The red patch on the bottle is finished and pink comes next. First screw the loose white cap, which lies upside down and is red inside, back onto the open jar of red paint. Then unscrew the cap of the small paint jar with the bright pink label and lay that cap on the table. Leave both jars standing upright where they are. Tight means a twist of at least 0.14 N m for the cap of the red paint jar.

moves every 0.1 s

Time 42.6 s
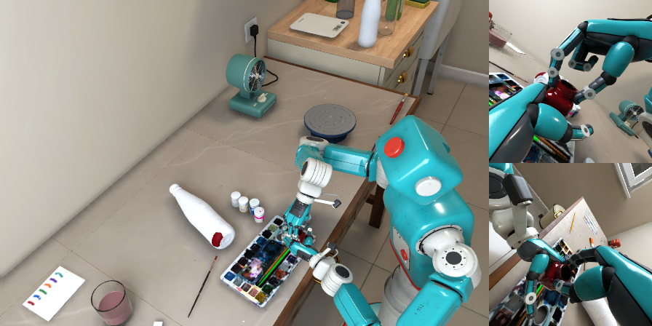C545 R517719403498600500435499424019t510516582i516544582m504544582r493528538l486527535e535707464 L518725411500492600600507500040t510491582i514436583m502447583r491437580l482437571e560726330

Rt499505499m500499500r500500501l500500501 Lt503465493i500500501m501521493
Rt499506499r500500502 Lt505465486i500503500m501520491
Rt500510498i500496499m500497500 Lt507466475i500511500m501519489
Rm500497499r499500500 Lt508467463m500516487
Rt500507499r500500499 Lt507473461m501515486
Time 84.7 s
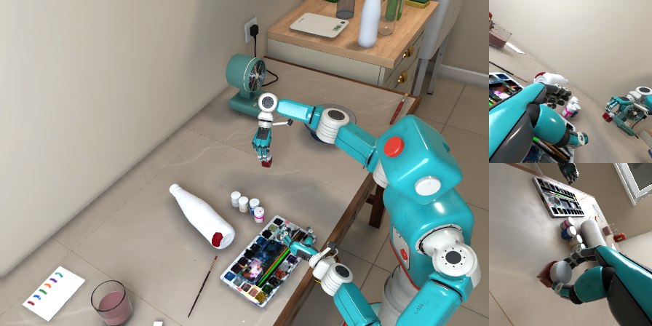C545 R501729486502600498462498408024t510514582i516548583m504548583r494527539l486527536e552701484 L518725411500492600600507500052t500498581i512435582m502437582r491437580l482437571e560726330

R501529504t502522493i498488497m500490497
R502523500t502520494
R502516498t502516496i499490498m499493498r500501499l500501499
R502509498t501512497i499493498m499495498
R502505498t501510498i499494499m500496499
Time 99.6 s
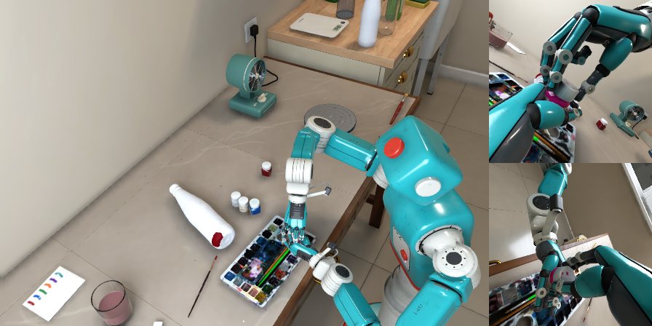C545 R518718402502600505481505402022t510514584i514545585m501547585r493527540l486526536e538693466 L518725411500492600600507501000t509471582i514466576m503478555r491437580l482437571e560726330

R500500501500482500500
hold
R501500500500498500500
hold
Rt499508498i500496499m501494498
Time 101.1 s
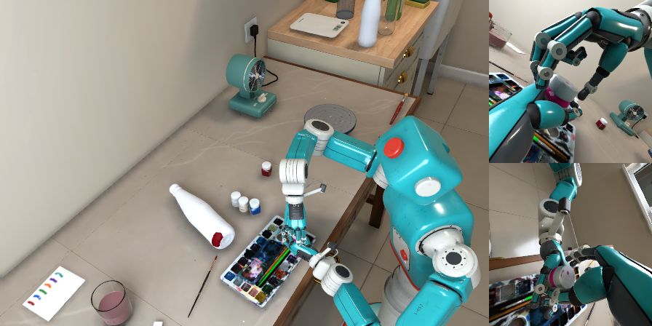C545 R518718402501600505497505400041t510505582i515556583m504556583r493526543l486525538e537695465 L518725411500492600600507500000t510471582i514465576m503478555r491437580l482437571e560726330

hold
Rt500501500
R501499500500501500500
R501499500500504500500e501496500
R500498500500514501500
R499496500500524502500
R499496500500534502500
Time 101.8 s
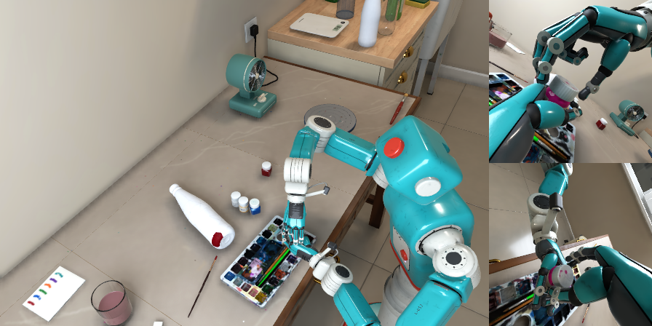C545 R518718402501600505478505403039t510507582i515555583m504555583r493527543l486526539e538692466 L518725411500492600600507500000t510471582i514465576m503478555r491437580l482437571e560726330

R500498500501539502500
R501500500501542502500
R501501499500541502500
R501502499500534502500e500486490
R502503500500525501500
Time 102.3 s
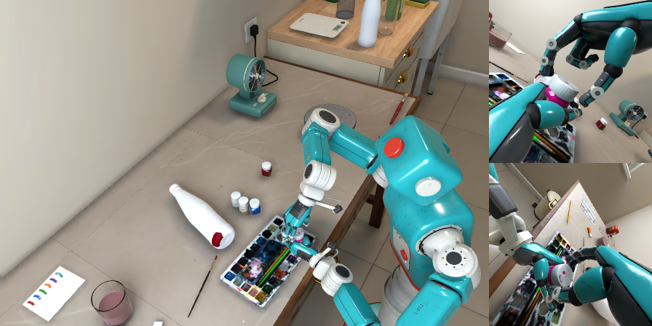C545 R517718402501600505424505436039t510507582i515555583m504555583r493527543l486526539e540685464 L518725411500492600600507500000t510471582i514465576m503478555r491437580l482437571e560726330

R502501500500514501500
R501500500
hold
hold
R501499501498500499500
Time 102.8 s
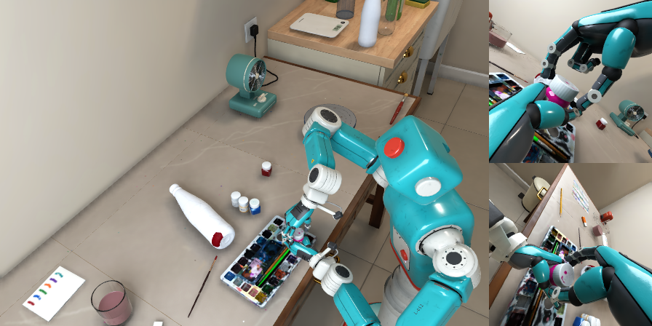C545 R517719402501600505414504450039t510507582i515555583m504555583r493527543l486526539e540684463 L518725411500492600600507500000t510471582i514465576m503478555r491437580l482437571e560726330

R501499501497500498500
R501499502496500498500
R501499502496500498500
hold
R501499500
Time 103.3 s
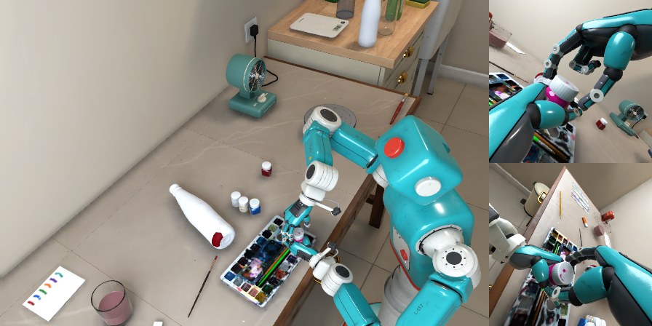C545 R517718402505600500414504450039t510507582i515555583m504555583r493527543l486526539e541685465 L518725411500492600600507500000t510471582i514465576m503478555r491437580l482437571e560726330

hold
hold
Rt500509500i499490500m499491500
Rt500519500i499488501m498487501
Rt503532493i499479494m499480492
Rt506541479i499495499m500480491
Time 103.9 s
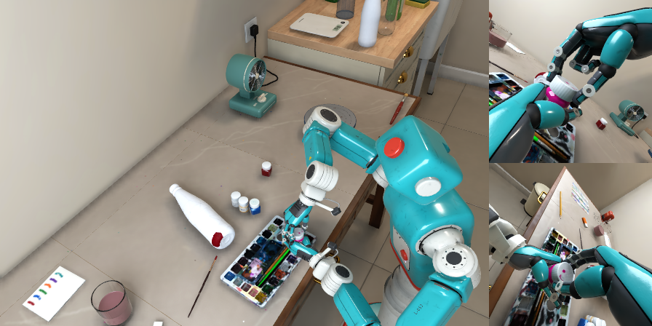C545 R517718402505600500414504450023t510514584i515547583m501546583r493527543l486526539e540685465 L518725411500492600600507500000t510471582i514465576m503478555r491437580l482437571e560726330

Rt507543471i499491499m502480490
Rm503482492
Rt505540472i499486498
Rt503538474i498483497
Rt502537474m505482492
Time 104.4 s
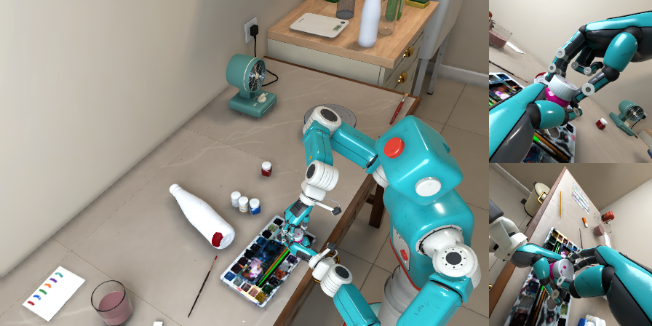C545 R517718403505600500414504450020t511519583i516552584m498547583r493527543l486526539e541685465 L518724411501491600600506500000t510471582i514465577m503478555r491437580l482437571e560726330

Rt502537474m505483493
hold
hold
R501500499499485500500
R502500498499470500500t504537474
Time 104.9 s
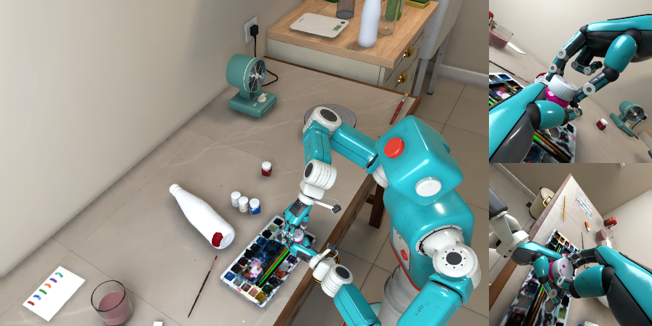C545 R517718403505600500421504439021t512520582i515553585m501548584r493527543l486526539e541686466 L518725410500491600600506501000t510471582i513465576m503478555r491437580l482437571e560726330

R502500498498464500500
R502500498498466500500t499536475i499481497
R503500498498478500500t494535475m503484493
R503499497499490500500t490534476m504486494
Rt489533477m505487495
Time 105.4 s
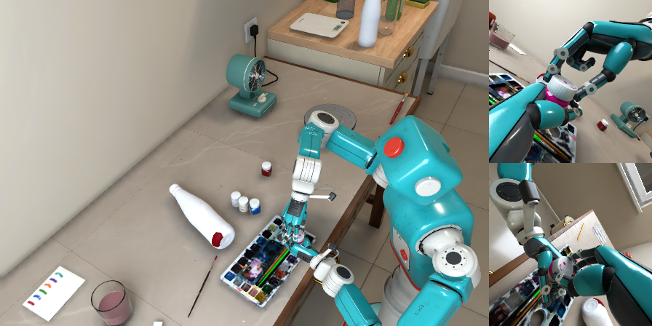C545 R517718403504600500449502414019t517522582i515555585m499547583r493527543l486526539e540691469 L518725410498491600600506502000t510471582i514465576m503478556r491437580l482437571e561726330

hold
R503500498499496499500
R504500498499484499500
R504500499499474500500i497483497
R503499499499480500500t514529483i497490498
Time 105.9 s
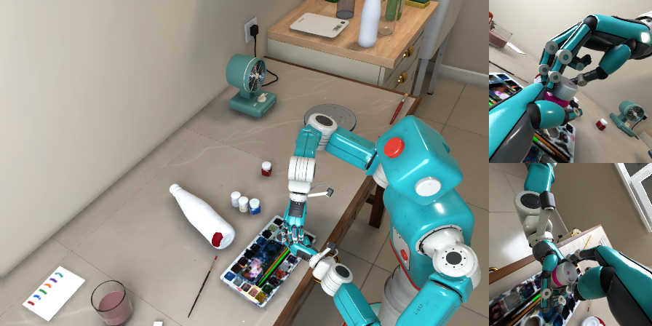C545 R518718402505600499471501404013t492527576i517547584m507552584r493527543l486526539e540693468 L518724411500491600600507501000t510471582i514465576m503477556r491437580l482437571e560726330

Rt518525487i497495499
R501499500500498500500t519523490i497498500
R501499500t518522491i496498500
Rt518521492i496498500m497480493
R502499499t513516495i498497500m497485496
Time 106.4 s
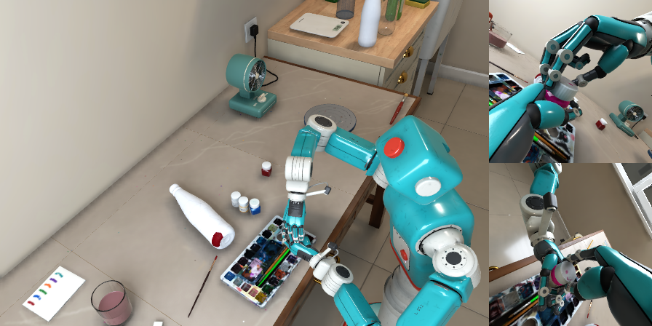C545 R518718402505600499474500403017t496524579i517550585m507552584r493527543l486526539e539694468 L518724411500491600600507501000t510471582i514465576m503477556r491437580l482437571e560726330

Rt504507498i500498500m499495499
Rt498501499i501500500m501501500
Rt498500498i501502499m502504499
Rt499498499i500505499m502506500
Rt508485501i499511497m500513498
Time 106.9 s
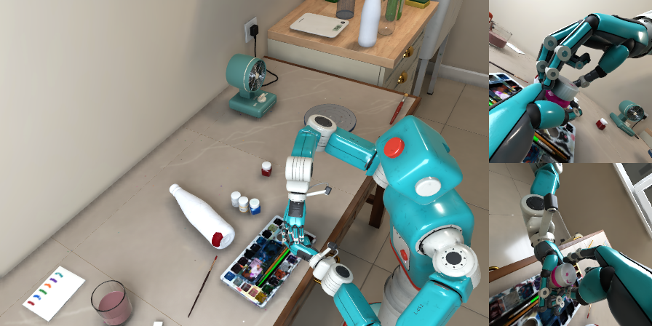C545 R518718402505600499474501403026t493519578i517553584m507556584r493527543l486526539e539694468 L518725411500492600600507501000t510471582i514465577m503477556r491437580l482437571e560726330

Rt513483502i498507498m498506499
Rt516484502i499503499m497499499
Rt510495502i499498500m498493500
Rt505501501
hold
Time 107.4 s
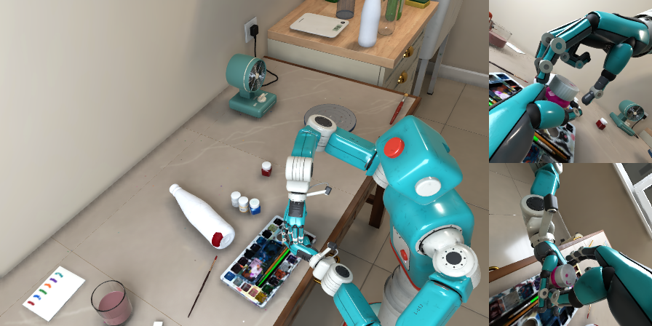C545 R518718402505600499474501403042t510505582i516556583m504556583r493527543l486526539e539694468 L518725411500492600600507500000t510471582i514465577m503478555r491437580l482437571e560726330

Rt500503500i500499500
R501499500500501500500
R500499500500507500500
R500498500501516500500e502493500
R499496501502531500500
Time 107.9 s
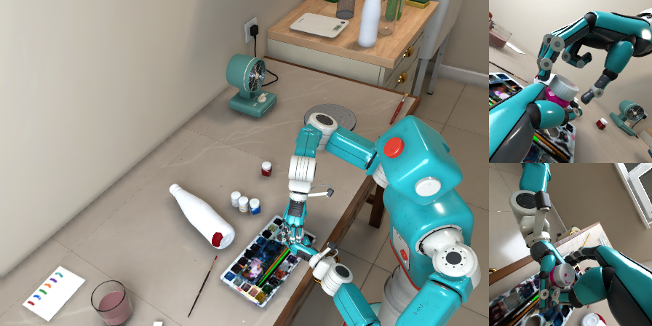C545 R518718402505600500459502409039t510507582i516556583m504556583r493527543l486526539e540692468 L518725411500492600600507500000t510471582i514465577m503478555r491437580l482437571e560726330

R498495501503545500500
R499496500502552500500e501478487
R500498499502554500500e499476480
R501499499502555500500
R501499499502556500500
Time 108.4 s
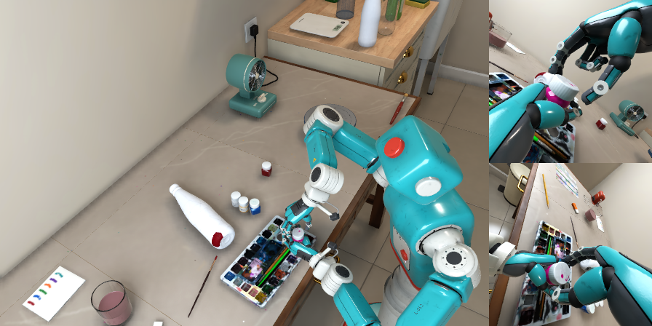C545 R517717402505600500402505481039t510507582i516556583m504556583r493527543l486526539e541681461 L518725411500492600600507500000t510471582i514465577m503478555r491437580l482437571e560726330

R501500499502555500500
R502502500502553500500e496487462
R502503500502544501500
R502503500501532501500
R501502501500517500500
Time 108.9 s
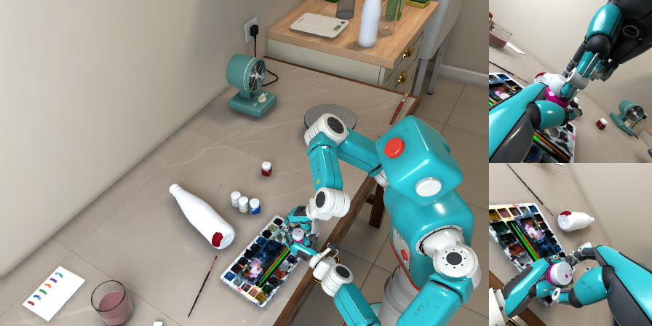C545 R517718402504600500417504555039t510507582i516556583m504556583r493527543l486526539e539675445 L518725411500492600600507500000t510471582i514465577m503478555r491437580l482437571e560726330

R501500501
R501500501500501500500
hold
hold
R501500500501500500500t500506500i500495500m500495499
R501500500502500501500
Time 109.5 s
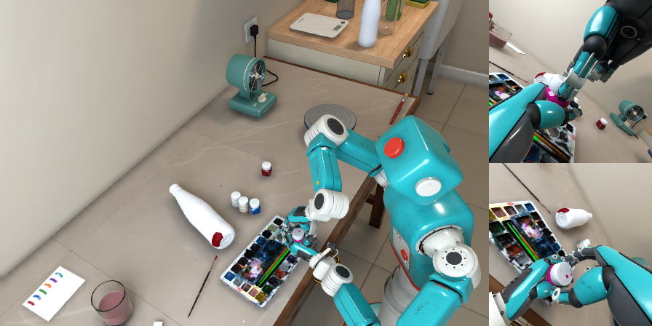C545 R517718402505600500418504557037t510507582i516555583m504555583r493527543l486526539e539675443 L518725411500492600600507500000t510471582i514465577m503478555r491437580l482437571e560726330

Ri500495500m500495500
R501500500501498501500t500504500i500495500m500495500
R501500500501494501500t501512498i499494499m500495499
R501500500500487500500t503529489i499486496m499487495r500500498l501501499
R501500501499472499500t507542473i498478491m499480489l501500498
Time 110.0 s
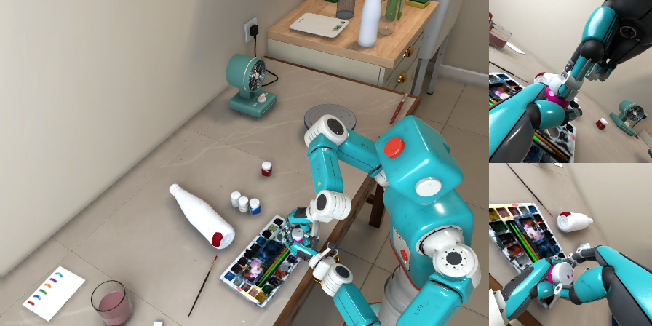C545 R517718402503600503413502549024t510514582i515548582m504548582r493527543l486526539e539676444 L518725411500492600600507500000t510471582i514465577m503478555r491437580l482437571e560726330

R501499501499458499500i498478491m499480490
R501499501498448499500t504536479i496481493m501482492r500500498l500500498e503512536
R501499501498444499500t503532483i494484494m502485494
R501499501498443499500t502525490i497487496m500488496r500500498l500500498
R501499501498443499500t502519494i499491498m497492498l500500498
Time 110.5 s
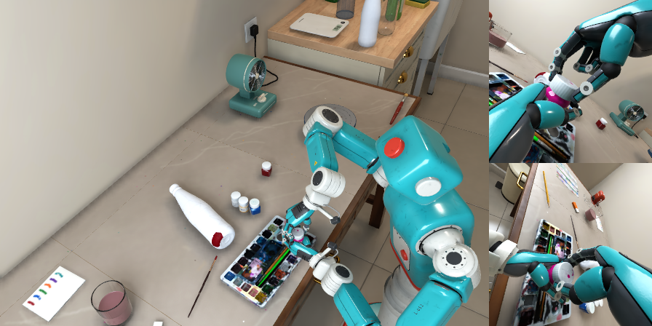C545 R517718402504600503408504462023t510515582i515547582m505548582r493527540l486526536e540683462 L518725411500492600600507500000t510471582i514465577m503478555r491437580l482437571e560726330

R501499500498443499500t501514497i500494499m499494499r500500498
R501499500498443499500t499510498i500495499m500496499l500501499e498519510
R501500500499443499500t498505499i500498500m501498500r500501499
R501500500499442499500t498504499
R501500500498442499500m501498500r500501501l500500501
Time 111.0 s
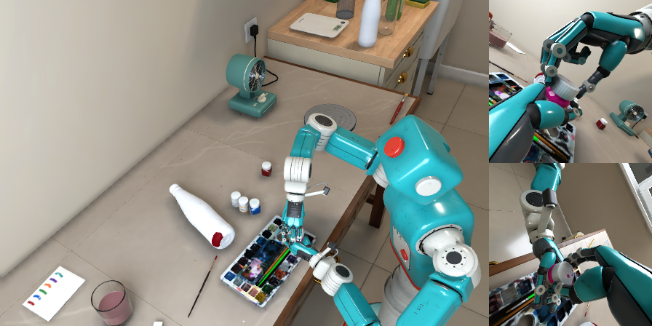C545 R517718402504600503486504401025t510514582i516549583m504549583r493527538l486527534e538693466 L518725411500492600600507500000t510471582i514465577m503478555r491437580l482437571e560726330

R501500500498442499500t499506499i499495499m500496499r500500501
R502500499498443499500t499511498i499493499m500494499
R502499499498446499500t499513497i499492498m500493498r500500499e487503464
R502499500498457499500t499515496i499492498m500493498l500501499
R502500500499470500500t499512497i499494498m500495498
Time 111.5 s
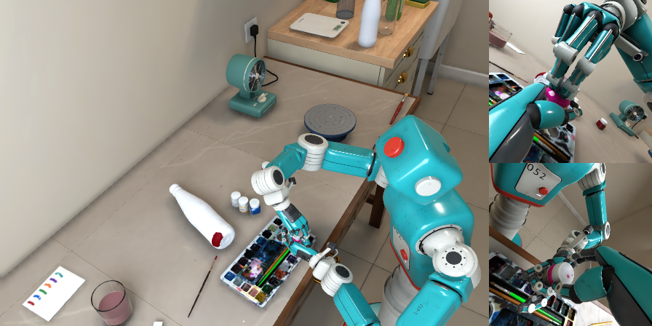C545 R517718402504600502573499432024t510514582i516548583m504548583r493528538l485527535e532697451 L518724411500492600600507500000t510471582i514465577m503478555r491437580l482437571e560726330

R502500500500484500500t499510498i499495499r500501499
R501500500500494501500t499509498m500496499
Rt499511497m500495498
R502499501t499513497i499493499m500494499
Rm500493498
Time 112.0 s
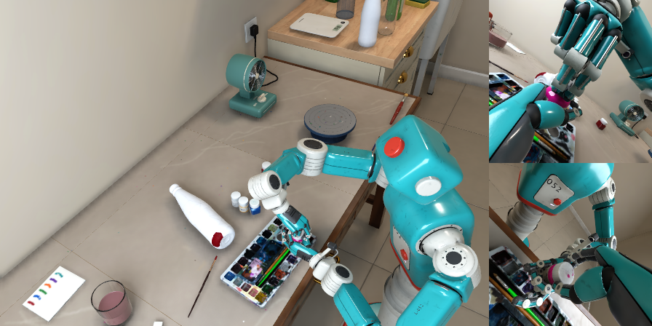C545 R517718402503600502582499443025t510514582i516548583m504549582r493528537l485528534e531697448 L518725411500492600600507500000t510471582i514465577m503478555r491437580l482437571e560726330

Rt499514496i499492498
Rt500511498i499494499m500494499
Rt500504500i500498500m500498500
Rt500499500i500501500m500501500
Rt500497500i500503500m500503500
Rt500495500i500505500m500505500
Rt500494500i500506500m500506500r500499503l500499502
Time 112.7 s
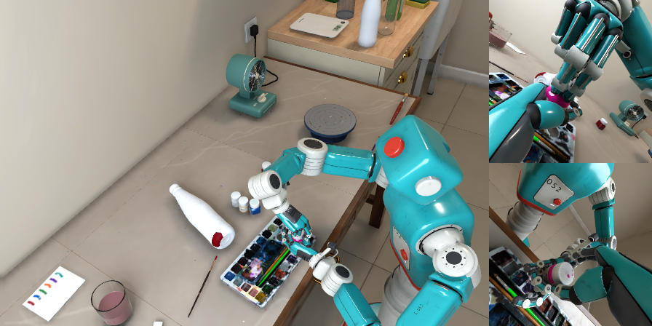C545 R517718402503600502582499443032t510510582i516552583m504553583r493528537l485528534e531697448 L518725411500492600600507500000t510471582i514465577m503478555r491437580l482437571e560726330

Ri500504500m500503500
Rt500498500r500499504l501499503
Rr500500502l500500502
Rr500499502l501499502
R502500500500503500500r500499502l501499502
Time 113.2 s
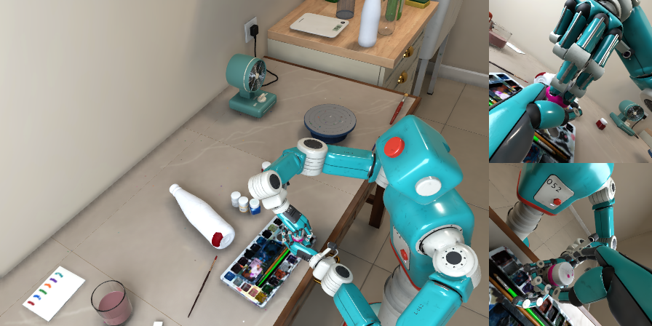C545 R517718402503600502582499443038t510507582i516555583m504555583r493527542l486526538e531697448 L518725411500492600600507500000t510471582i514465577m503478555r491437580l482437571e560726330

R502498500500515500500l501499502
R502496501500529501500l500500501
R502496502501543502500e511496531
R502497502501552502500e514492533
R502497501500556502500
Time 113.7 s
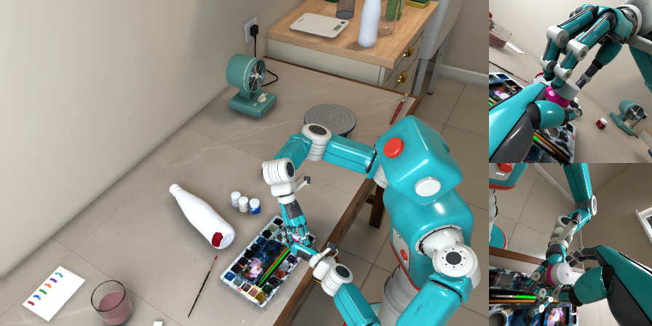C545 R517717403502600502527502404038t510507582i516555583m504555583r493526543l486526539e535695460 L518725411500492600600507500000t510471582i514465577m503478555r491437580l482437571e560726330

R501498500500557501500
R501499499500557500500
R502499499500556500500
R502499499501556501500e507478497
R501499499501557501500
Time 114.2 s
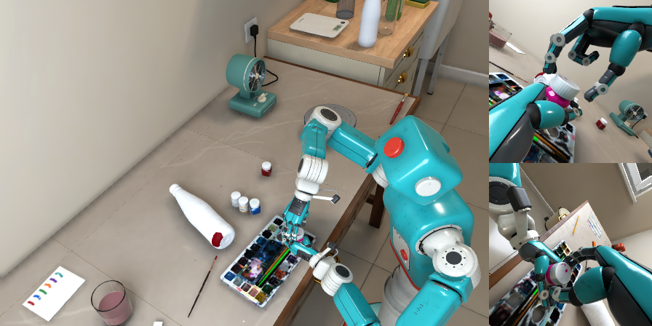C545 R517716403502600503431503427038t510507582i516555583m504555583r493526543l486526539e541687468 L518725411500492600600507500000t510471582i514465577m503478555r491437580l482437571e560726330

R501499500500558501500
R501500500500558501500
R501501499500557501500e496479464
R501502499500555501500
R501502500500546501500
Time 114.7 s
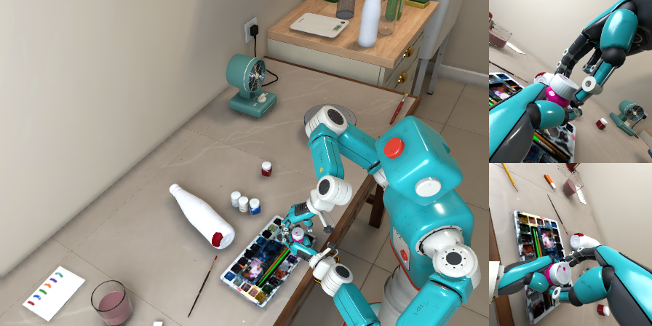C545 R517717402502600502402502520038t510507582i516555583m504555583r493526543l486526539e541676453 L518725411500492600600507500000t510471582i514465577m503478555r491437580l482437571e560726330

R501502500500533501500
R502502500500518501500
R502501501
R501500501500501500500
hold
Rt500505500i500495500m500495500
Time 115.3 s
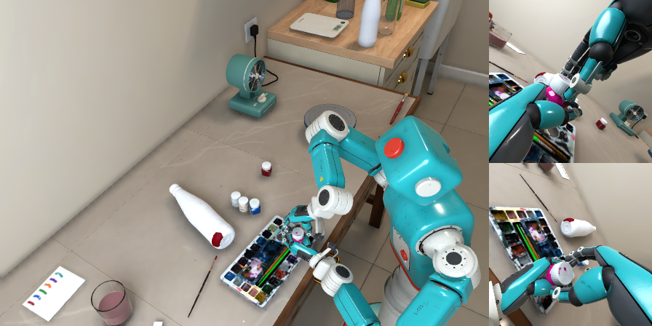C545 R517718402501600501409501542038t510507582i516555583m504555583r493526543l486526539e540675446 L518725411500492600600507500000t510471582i514465577m503478555r491437580l482437571e560726330

hold
Ri500495500m500495500
Rm500498500
Rt501514497i499492499m500493498
Rt504531487i498483495m500485494r500500498l500500498
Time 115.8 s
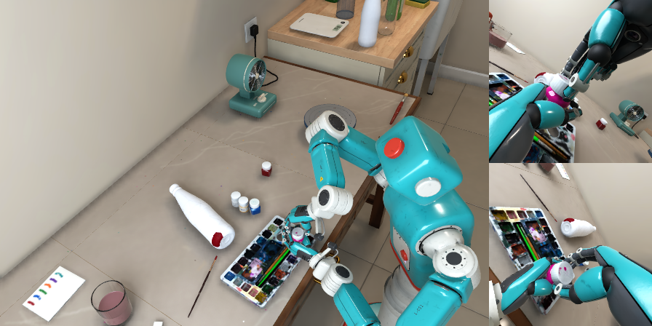C545 R517718402501600501409501542025t510513582i515548583m504548582r493526543l486526539e540675446 L518725411500492600600507500000t510471582i514465577m503478555r491437580l482437571e560726330

Rt507542473i497476490m499478489
Rt505537479i498479492m499482491l501500498
Rt504530486i497484495m499486494r500500498l501500498
R501499500500499500500t504522492i495489497m500490497
R501499501500496500500t505516495i497492498m502494498r500500498
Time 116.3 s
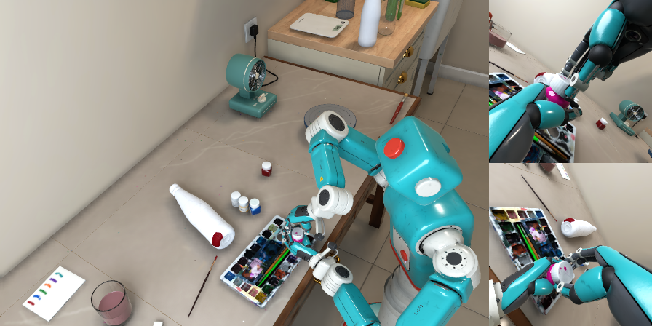C545 R517718402502600502409501541023t509515582i516548583m504547582r494526540l486526536e540675446 L518724411500492600600507500000t510471582i514465577m503478555r491437580l482437571e560726330

R501499501500486500500t504511497i499494499m501496499r500500498l500500498
R501499500499473499500t502508498i499496499m500497499
R501499500499459499500t500506499i499497499m500499499r500501499l500501499e502509529
R501499501499449499500t499504500
R502499501499444499500t498504499i500496499m501499500l500501501
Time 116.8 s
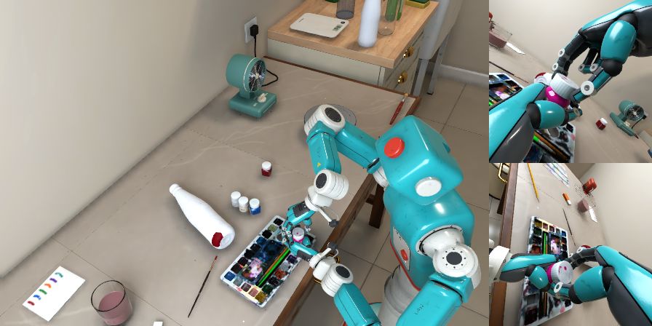C545 R517718402503600501403503476025t511513582i515549583m503548582r494527538l486527534e541678458 L518724411500492600600507500000t510471582i514465577m503478555r491437580l482437571e560726330

R502500501499443500500t499510498i500493499m501496499
R501499500499443500500t500517495i500489498m500492498
R501499500499444500500t502523492i499486496m500488496r500501499l500500499e499519512
R501499500499444500500t502522492
R501499500500443500500t502521493i498486496
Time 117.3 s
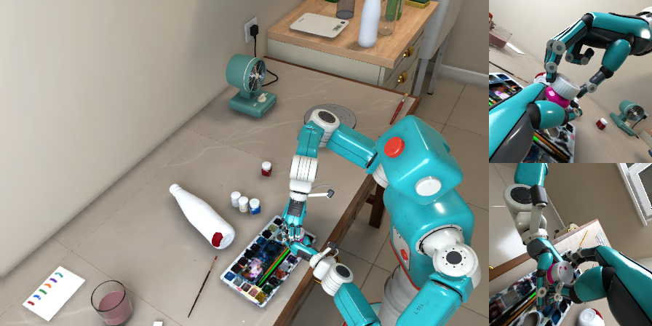C545 R517718403502600501470502405023t510515582i516549582m504548582r494528538l486527534e541690468 L518725411500492600600507501000t510471582i514465577m503478555r491437580l482437571e560726330

R502500500500442500500t502518494i499489497m500490497l500501499
R502499499499444499500t501514496i499491498m500492498
R502498499499451499500t502510498i499493499m500494499r500501499
R502496500499460500500t502507499i499495500m500495499
R502491500499475501500t503506499m500496499r499500500l500499501
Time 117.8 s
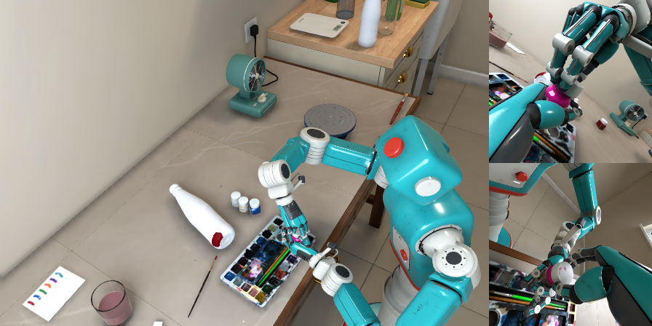C545 R517716402502600501553500415025t509513582i516548583m504547583r494529537l486528534e534696458 L518725411500492600600507501000t510471582i514465577m503478555r491437580l482437571e560726330

R502487500500489500500t502505499i500496499m500497499r500499502e497492487
R502487500t501504499i500497499m500498499l500499502
R501489500t500504500m500499500r500499503l501499502
R501493500t500507499i499496500m500498500
Rt501514497i499493499m500495499r500500501
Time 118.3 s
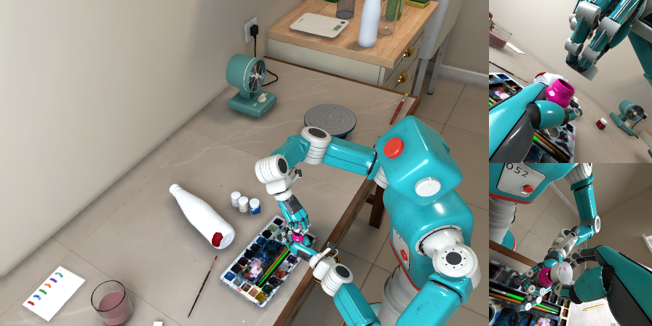C545 R517711402502600501558500418025t510513582i516548583m504547583r493527540l486526536e533693455 L518725411500492600600507500000t510471582i514465577m503478555r491437580l482437571e560726330

Rt502520494i499490498m500491497r500500499l500501499
Rt501516496i499491498m500493498
R502500502t501509498i499494498m500496498r500500498
R505500510500503501500t500507499i499495499m500497499
R509500521499506501500t501505499i499497499m500498499
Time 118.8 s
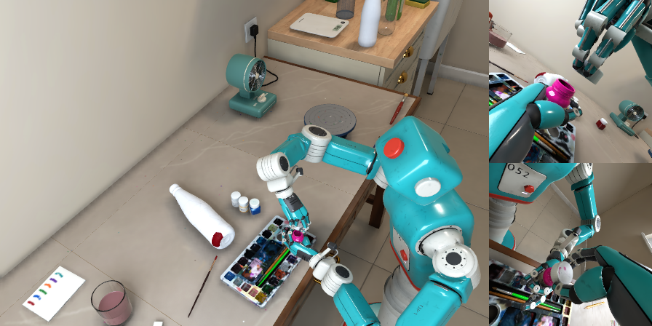C545 R518711404502600501556500417024t510513582i516548583m504547582r494527538l486527535e534693457 L518725411500492600600507500000t510471582i514465577m503478555r491437580l482437571e560726330

R513502536499510501500r500500501
R516507547499514501500t501507499i499496499l500500501
R517519548499514502500t501511498i499494499m500496499
R515533543500513502500t501517496i499491498m499493498r500500499l501500500e535518541
R513544536500511501500t502520494i499490497m499491497l500500499e535518533
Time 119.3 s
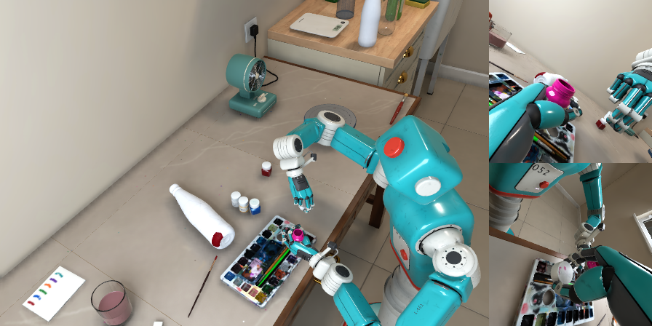C545 R524720426499600499537500407024t510514582i516548583m504547582r494527539l486527536e548700480 L518725411500492600600507500000t510471582i514465577m503478555r491437580l482437571e560726330

R512548531500510500500t501518495i499490498e533516525
R509546522500507500500t501516496i499491498m500493498r500501499l500500499
R505542512t501514496m500494498
R502533504501501501500t501511498i499493499m500495499r500501499
R502523501t501509498i499495499m500497499
